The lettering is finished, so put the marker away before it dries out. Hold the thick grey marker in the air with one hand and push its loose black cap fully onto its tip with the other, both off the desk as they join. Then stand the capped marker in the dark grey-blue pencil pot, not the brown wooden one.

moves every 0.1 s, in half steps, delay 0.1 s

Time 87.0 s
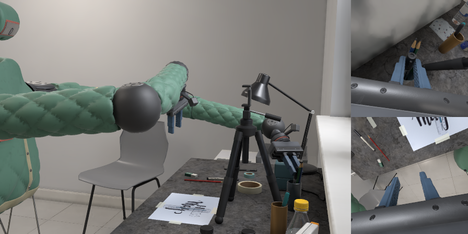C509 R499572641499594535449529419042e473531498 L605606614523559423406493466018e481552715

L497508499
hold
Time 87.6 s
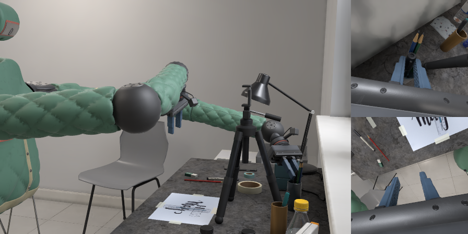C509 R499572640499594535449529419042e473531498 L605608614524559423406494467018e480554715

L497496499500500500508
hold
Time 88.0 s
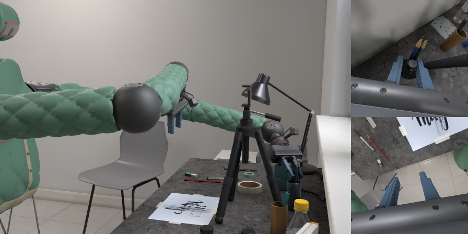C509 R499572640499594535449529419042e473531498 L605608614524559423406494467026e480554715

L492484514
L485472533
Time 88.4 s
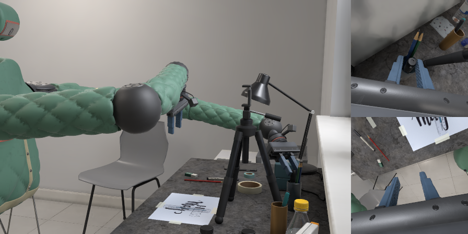C509 R499572641499594535449529419042e473531498 L603605619524559423406494466026e478553718

R497496499 L469468581e464496537
Re505514511 L468474580e470494535
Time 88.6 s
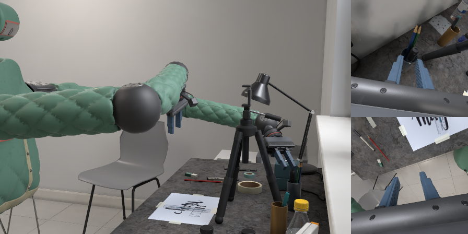C509 R499572641499594535449529419042e473531498 L600602627524559423406494466026e474552723

L472482565
L480490543
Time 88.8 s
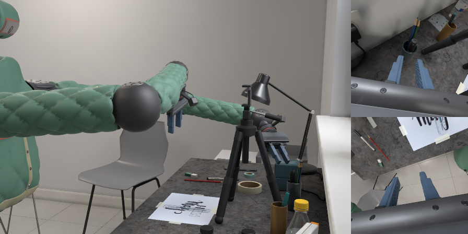C509 R499572641499594535449529419042e473531498 L597600635524559423406494466026e469550728

L491488520
R498498497
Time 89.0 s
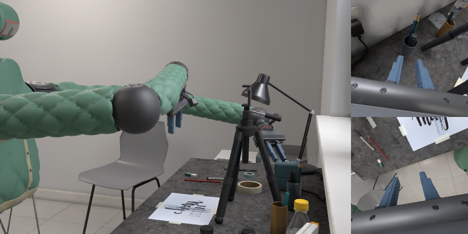C509 R499572641499594535449529419042e473532498 L596599639524559423406494466026e466550731

hold
R496496498
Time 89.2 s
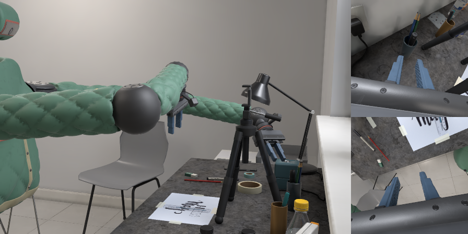C509 R499572640499594535449529419042e473532498 L596599640524559423406494467026e466550731

hold
L497494499
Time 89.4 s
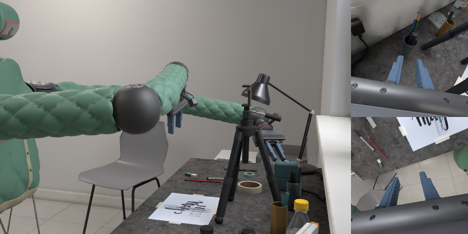C509 R499572640499594535449529419042e473532498 L596599640524559423406494466026e466550731

R497498499
hold
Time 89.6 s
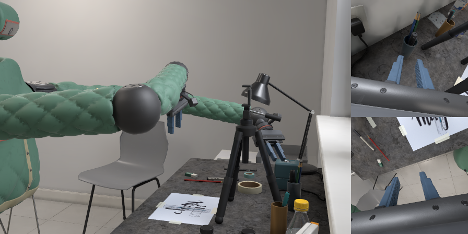C509 R499572640499594535449529419042e473532498 L596599640524559423406494467026e466550731

hold
hold
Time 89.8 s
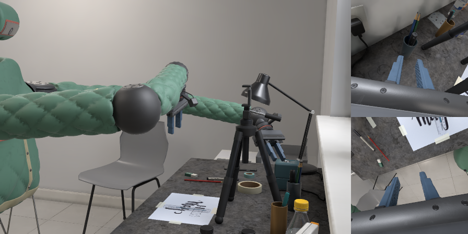C509 R499572641499594535449529419042e473532498 L596599640524559423406494467026e466550731

hold
hold
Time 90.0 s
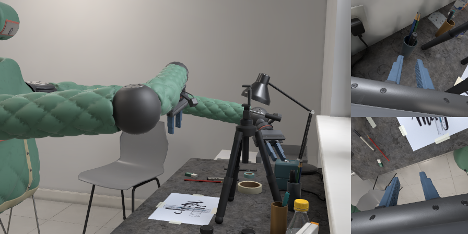C509 R499572641499594535449529419042e473532498 L596599640524559423406494467026e466550731

hold
hold
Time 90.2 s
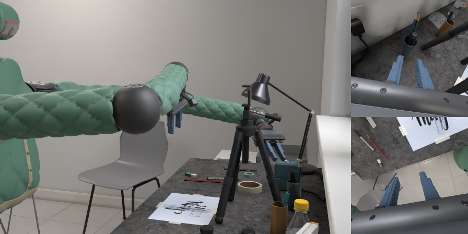C509 R499572641499594535449529419042e473532498 L596599640524559423406494467026e466550731

done
